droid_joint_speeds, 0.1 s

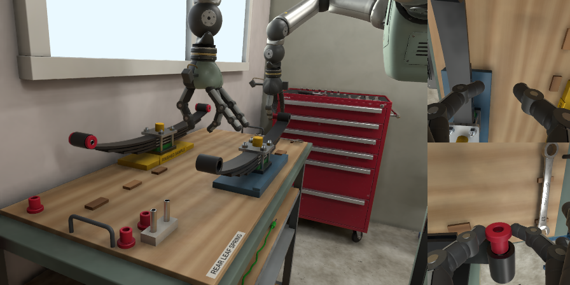R joints 112 35 -129 113 -66 6 -107, 474 -237 143, -3 -13 -99, -1 -99 13, 26, tips 0 -23 145, 23 78 145, 0 20 146, -23 78 145. L joints 100 54 -103 105 -84 4 -40, 509 314 191, 0 1 -100, 100 0 0, 33, tips 0 26 145, 23 -102 130, 0 -24 146, -23 -103 129. Torso joints 804. Base. Camera 183 967 343, 39 -88 -26, -91 -42 5

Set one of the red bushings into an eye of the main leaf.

[-0.10, 0.48, 0.29, 0.10, -0.03, -0.02, -0.28, 0.91, 0.000, 0.000, 0.000, 0.000, 0.000, 0.000, 0.000, 0.000, 0.000, 0.000, 0.000, 0.000, 0.04, 0.00, 0.02, 0.02, -0.04, 0.03, 0.01, 0.74, 0.000, 0.000, 0.000, 0.000, 0.000, 0.000, 0.000, 0.000, 0.000, 0.000, 0.000, 0.000, -0.023, 0.000, 0.000, 0.00]
